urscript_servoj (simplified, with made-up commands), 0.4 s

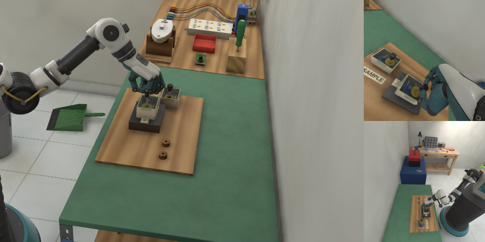R joints 38 -1 93 -22 -93 28, 588 -290 109, 3 -2 -100, 81 -58 4, 5, tips 18 32 106, 19 60 108, 7 45 63, -10 43 56, -22 42 50. Torso joints 294. Base. Camera 52 -1354 791, 45 71 -54, 87 -48 9
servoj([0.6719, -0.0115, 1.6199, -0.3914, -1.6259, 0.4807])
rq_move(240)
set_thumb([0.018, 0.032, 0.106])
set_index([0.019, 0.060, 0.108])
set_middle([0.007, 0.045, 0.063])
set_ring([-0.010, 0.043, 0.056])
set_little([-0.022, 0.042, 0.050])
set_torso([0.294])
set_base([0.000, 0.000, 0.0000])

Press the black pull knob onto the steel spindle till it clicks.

servoj([0.6610, -0.0093, 1.6159, -0.3894, -1.6130, 0.4862])
rq_move(255)
set_thumb([0.019, 0.036, 0.105])
set_index([0.020, 0.054, 0.105])
set_ring([-0.011, 0.042, 0.056])
set_little([-0.021, 0.042, 0.050])
